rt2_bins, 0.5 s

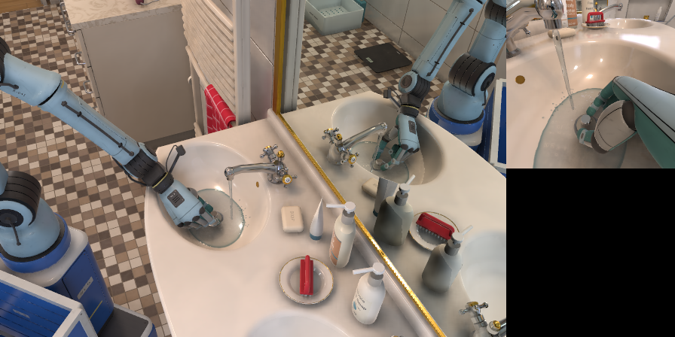R 465 -489 756, 43 -36 -83, -64 -76 -1, 17, tips 21 31 147, 20 79 148, 7 52 78, -12 50 69, -26 48 63. Camera -301 -926 1822, 66 26 -71, 38 -93 0

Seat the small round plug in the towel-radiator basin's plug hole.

0 115 127 175 128 128 128 181 127 122 129 127 136 128 128 128 133 128 127 133 128 127 133
